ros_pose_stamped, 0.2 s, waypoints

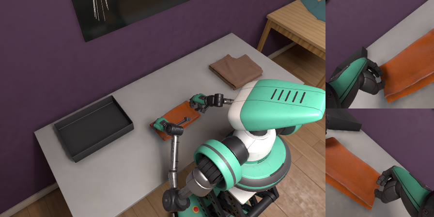R 462 -109 64, 16 5 -99, 98 12 16, 16, tips 15 32 123, 21 62 125, 4 65 125, -12 63 122, -28 65 109. L 460 143 66, 16 -3 -99, -99 -1 -16, 16, tips 16 -32 123, 21 -62 125, 4 -65 125, -13 -63 122, -28 -66 109. Base. Camera -147 599 1279, 48 -36 -80, -61 -79 0
right_pose: {position: {x: 0.4617, y: -0.1088, z: 0.0637}, orientation: {x: 0.661, y: 0.746, z: 0.072, w: 0.042}}
right_gripper: {position: 0.0158}
right_thumb: {thumb_x: 0.0154, thumb_y: 0.0322, thumb_z: 0.1233}
right_index: {index_x: 0.0210, index_y: 0.0615, index_z: 0.1248}
right_middle: {middle_x: 0.0039, middle_y: 0.0646, middle_z: 0.1250}
right_ring: {ring_x: -0.0124, ring_y: 0.0633, ring_z: 0.1216}
right_little: {little_x: -0.0280, little_y: 0.0651, little_z: 0.1095}
left_pose: {position: {x: 0.4601, y: 0.1428, z: 0.0656}, orientation: {x: -0.707, y: 0.703, z: -0.067, w: 0.045}}
left_gripper: {position: 0.0158}
left_thumb: {thumb_x: 0.0156, thumb_y: -0.0324, thumb_z: 0.1233}
left_index: {index_x: 0.0208, index_y: -0.0616, index_z: 0.1250}
left_middle: {middle_x: 0.0038, middle_y: -0.0646, middle_z: 0.1250}
left_ring: {ring_x: -0.0125, ring_y: -0.0633, ring_z: 0.1220}
left_little: {little_x: -0.0279, little_y: -0.0655, little_z: 0.1091}
base: {forward: 0.0000, left: 0.0000, turn_left: 0.000}

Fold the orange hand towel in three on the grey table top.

right_pose: {position: {x: 0.4775, y: -0.1076, z: 0.0593}, orientation: {x: 0.662, y: 0.747, z: 0.057, w: 0.028}}
right_gripper: {position: 0.0097}
right_thumb: {thumb_x: 0.0159, thumb_y: 0.0401, thumb_z: 0.1210}
right_index: {index_x: 0.0210, index_y: 0.0574, index_z: 0.1234}
right_middle: {middle_x: 0.0039, middle_y: 0.0615, middle_z: 0.1241}
right_ring: {ring_x: -0.0125, ring_y: 0.0635, ring_z: 0.1217}
right_little: {little_x: -0.0279, little_y: 0.0649, little_z: 0.1095}
left_pose: {position: {x: 0.4762, y: 0.1430, z: 0.0595}, orientation: {x: -0.708, y: 0.704, z: -0.055, w: 0.031}}
left_gripper: {position: 0.0094}
left_thumb: {thumb_x: 0.0160, thumb_y: -0.0397, thumb_z: 0.1215}
left_index: {index_x: 0.0207, index_y: -0.0570, index_z: 0.1236}
left_middle: {middle_x: 0.0037, middle_y: -0.0611, middle_z: 0.1241}
left_ring: {ring_x: -0.0126, ring_y: -0.0631, ring_z: 0.1220}
left_little: {little_x: -0.0279, little_y: -0.0657, little_z: 0.1091}
base: {forward: 0.0001, left: -0.0001, turn_left: 0.000}
